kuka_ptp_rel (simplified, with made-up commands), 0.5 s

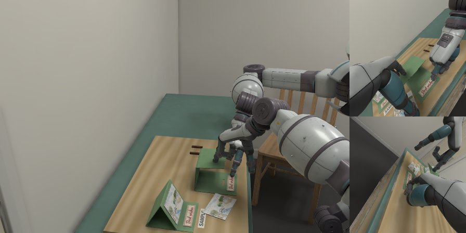R joints 116 53 -85 128 66 -56 11, 635 -62 35, 19 -7 -98, 43 90 2, 0, tips 45 96 117, 40 136 150, 8 50 80. L joints 115 54 -69 122 72 -73 33, 681 110 141, 0 0 -100, -81 58 0, 76, tips 21 8 153, 22 -123 155, 8 -55 93. Torso joints 289. Camera 938 1025 719, -6 -92 -40, -100 7 -1

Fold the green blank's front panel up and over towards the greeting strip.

R: PTP_REL {A1 1.33, A2 -0.79, A3 1.07, A4 0.01, A5 1.63, A6 -1.43, A7 0.35}
R: SET_index({index_x 0.0, index_y -1.7, index_z -0.2})
L: PTP_REL {A1 0.06, A2 0.05, A3 0.04, A4 0.24, A5 -0.04, A6 -0.09, A7 0.17}
L: GRIP(75.6)
